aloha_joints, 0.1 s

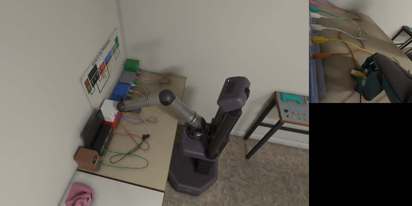R joints -8 42 -5 77 151 -85 -29, 558 -84 1, 14 -17 -97, -71 -70 2, 3, tips 18 33 106, 19 58 108, 7 44 65, -10 41 57, -22 41 52. Torso joints 510. Base. Camera 195 763 1220, 15 -61 -78, -97 -23 0
[-0.135, 0.727, -0.093, 1.348, 2.628, -1.491, -0.501, 0.03, 0.018, 0.033, 0.106, 0.019, 0.058, 0.108, 0.007, 0.044, 0.065, -0.010, 0.041, 0.057, -0.022, 0.041, 0.052, 0.510, 0.000, 0.000, 0.000]

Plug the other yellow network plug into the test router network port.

[-0.137, 0.698, -0.090, 1.341, 2.623, -1.513, -0.518, 0.00, 0.018, 0.041, 0.103, 0.020, 0.050, 0.104, 0.007, 0.045, 0.063, -0.010, 0.041, 0.057, -0.021, 0.041, 0.052, 0.510, 0.000, 0.000, 0.000]
